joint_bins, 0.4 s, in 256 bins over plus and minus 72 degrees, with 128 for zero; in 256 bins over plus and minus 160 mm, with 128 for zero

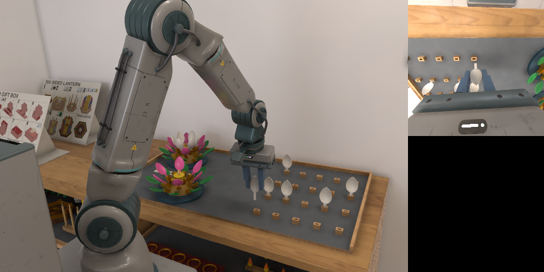R joints 54 16 37 124 -9 33 -18, 463 -138 103, 19 1 -98, -11 99 -1, 27. Torso joints 462. Base. Camera -364 -496 568, 80 50 -33, 51 -86 -5

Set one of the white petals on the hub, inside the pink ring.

135 129 148 128 127 140 79 54 128 128 128 128
